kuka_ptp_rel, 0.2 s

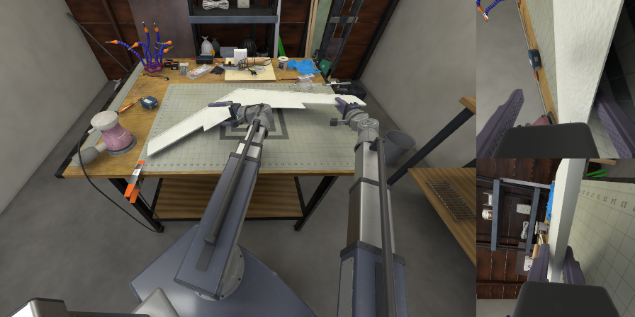R joints -22 159 136 65 -28 16, 856 257 94, 66 72 -20, -5 -22 -97, 15. L joints 27 45 68 -70 -82 -5, 442 615 62, -29 90 -33, 7 -33 -94, 80. Torso joints 553. Camera 15 55 598, 46 44 -77, 70 -71 0

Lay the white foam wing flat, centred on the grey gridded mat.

R: GRIP(0.0)
L: GRIP(40.0)
